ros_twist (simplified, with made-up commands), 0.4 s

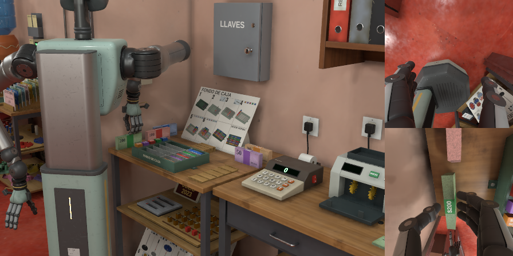R 551 -24 891, 9 12 -99, -63 -76 -15, 31, tips 0 -25 145, 23 23 146, 0 23 146, -23 24 146. L 134 371 573, 0 0 -100, 97 -25 0, 126, tips 0 76 145, 23 -74 147, 0 -74 147, -23 -74 147. Base. Camera -1645 -671 1518, 95 14 -26, 15 -99 0

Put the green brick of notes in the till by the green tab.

right_twist: {linear: {x: -0.001, y: 0.008, z: -0.062}, angular: {x: 0.00, y: 0.00, z: -0.04}}
right_gripper: {position: 0.031}
right_thumb: {thumb_x: 0.000, thumb_y: 0.000, thumb_z: 0.000}
right_index: {index_x: 0.000, index_y: 0.000, index_z: 0.000}
right_middle: {middle_x: 0.000, middle_y: 0.000, middle_z: 0.000}
right_ring: {ring_x: 0.000, ring_y: 0.000, ring_z: 0.000}
left_twist: {linear: {x: 0.000, y: 0.000, z: 0.000}, angular: {x: 0.00, y: 0.00, z: 0.00}}
left_gripper: {position: 0.126}
left_thumb: {thumb_x: 0.000, thumb_y: 0.000, thumb_z: 0.000}
left_index: {index_x: 0.000, index_y: 0.000, index_z: 0.000}
left_middle: {middle_x: 0.000, middle_y: 0.000, middle_z: 0.000}
left_ring: {ring_x: 0.000, ring_y: 0.000, ring_z: 0.000}
cmd_vel: {linear: {x: 0.000, y: 0.000}, angular: {z: 0.000}}
